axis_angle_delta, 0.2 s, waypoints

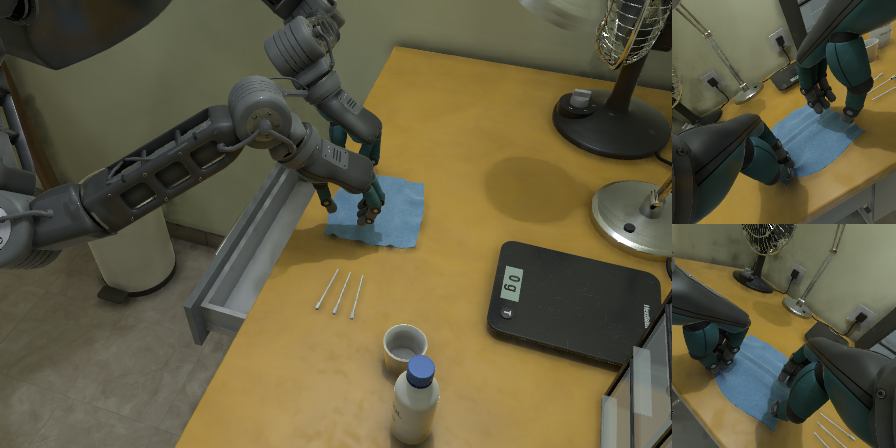R 571 -104 949, -2 11 -99, 91 42 3, 29, tips 15 25 124, 21 69 126, 4 69 125, -12 70 122. L 532 -4 921, 5 -10 -99, -99 -14 -4, 0, tips 15 -39 125, 22 -50 125, 3 -48 125, -13 -47 122. Base. Camera 865 -679 1561, -34 62 -71, 88 48 0

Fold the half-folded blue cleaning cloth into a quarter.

right position: -0.7 -0.2 -1.4; gripper: 3.0; thumb: 0.0 0.0 0.1; index: 0.0 0.0 0.0; middle: 0.0 0.0 0.0; ring: 0.0 0.0 0.0
left position: 0.0 0.0 0.0; thumb: 0.1 -1.6 -0.5; index: -0.1 0.8 -0.3; middle: 0.1 0.3 -0.2; ring: 0.0 0.0 0.0
base: 0.0 0.0 0.0
